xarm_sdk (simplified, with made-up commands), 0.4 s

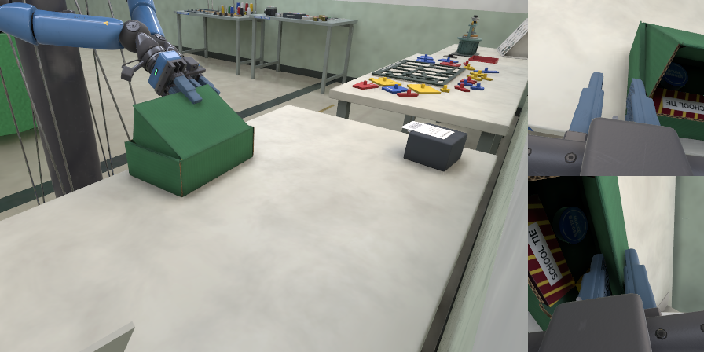R 479 -13 145, 82 -1 -58, 58 0 82, 19. L 423 118 124, 90 -1 -44, -1 -100 0, 26. Base. Camera 1081 -649 408, -47 75 -47, 84 54 4
right.set_servo_cartesian([479.0, -13.2, 144.9, 125.3, 0.3, 89.2])
right.set_gripper_position(173)
left.set_servo_cartesian([423.5, 117.9, 124.3, 179.8, -63.7, -0.3])
left.set_gripper_position(238)
base.move(0.0, 0.0, 0.0)

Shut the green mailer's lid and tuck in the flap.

right.set_servo_cartesian([465.8, -14.6, 123.0, 130.1, 0.1, 89.2])
right.set_gripper_position(600)
left.set_servo_cartesian([425.3, 133.5, 124.9, 180.1, -59.0, -0.5])
base.move(-0.2, -0.1, 0.0)
